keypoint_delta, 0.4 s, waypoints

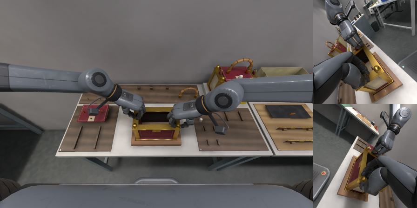R 93 477 231, 1 100 0, -97 1 23, 18, tips 17 31 122, 25 64 124, 6 66 125, -13 41 58. L -87 479 272, 0 100 1, -100 0 0, 0, tips 17 -37 123, 24 -52 124, 6 -53 124, -14 -43 56. Base. Head 0 55. Camera 1405, 0 82 57, 100 0 0

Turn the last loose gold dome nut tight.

R501501503505500523493499476t499495501i500505500m500501500r500499508 L499505502500500498500500499t508463480i498521489m500518490r500500500 B500500500 E501500
